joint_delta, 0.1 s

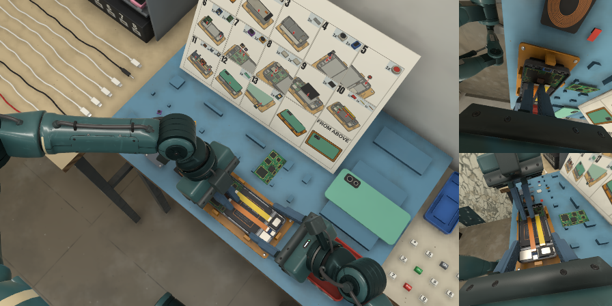R joints 47 26 -69 94 -92 44 -46, 430 75 42, 1 84 -55, 100 0 2, 64. L joints 59 58 -76 109 91 -59 134, 420 161 42, 4 -51 -86, 100 3 3, 9. Torso joints 376. Base. Camera 260 39 861, 27 21 -94, 63 -78 1

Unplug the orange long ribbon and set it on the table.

R499496491487494507505499 L508503506506507489505498 B500500500
